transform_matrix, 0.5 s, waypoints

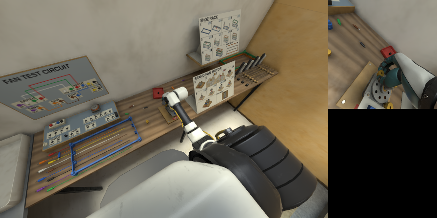R 487 -301 892, 0 1 -100, 99 11 0, 13, tips 15 33 124, 24 61 125, 6 62 125, -9 41 57, -21 41 52. Base. Head -29 55. Camera 54 -37 1553, 50 -28 -82, -49 -87 0
matrix: -0.108 0.994 -0.003 0.487 0.994 0.108 0.006 -0.301 0.007 -0.002 -1.000 0.892; gripper: 0.013; thumb: 0.015 0.033 0.124; index: 0.024 0.061 0.125; middle: 0.006 0.062 0.125; ring: -0.009 0.041 0.057; little: -0.021 0.041 0.052
base: 0.000 0.000 0.000
head: -0.507 0.958

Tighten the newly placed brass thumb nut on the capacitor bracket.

matrix: -0.281 0.960 -0.005 0.487 0.960 0.281 0.003 -0.303 0.004 -0.004 -1.000 0.891; gripper: 0.018; thumb: 0.015 0.030 0.123; index: 0.024 0.064 0.125; middle: 0.006 0.066 0.125; ring: -0.010 0.041 0.056; little: -0.021 0.041 0.051
